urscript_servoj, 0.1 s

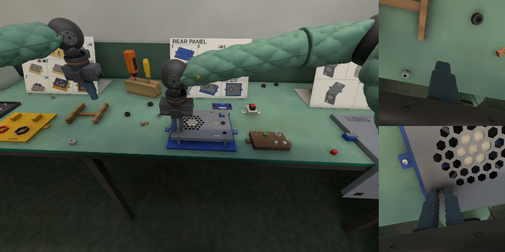R joints 105 23 -103 118 -81 77 -88, 591 74 63, 0 0 -100, 0 -100 0, 10. L joints 111 69 -102 116 100 -93 47, 660 403 148, 0 0 -100, 0 -100 0, 0. Torso joints 482. Base. Head 3 41. Camera 144 8 468, 75 4 -66, 5 -100 0
servoj([1.8365, 0.3998, -1.7967, 2.0582, -1.4157, 1.3470, -1.5283]) # right
rq_move(231) # right
servoj([1.9426, 1.2102, -1.7875, 2.0316, 1.7401, -1.6277, 0.8166]) # left
rq_move(255) # left
set_torso([0.482])
set_base([0.000, 0.000, 0.0000])
set_head([0.0524, 0.7163])

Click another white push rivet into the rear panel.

servoj([1.8368, 0.4015, -1.7971, 2.0608, -1.4178, 1.3476, -1.5270]) # right
rq_move(196) # right
servoj([1.9451, 1.2113, -1.7862, 2.0346, 1.7408, -1.6295, 0.8187]) # left
set_base([0.000, 0.000, -0.0002])
set_head([0.0544, 0.7161])
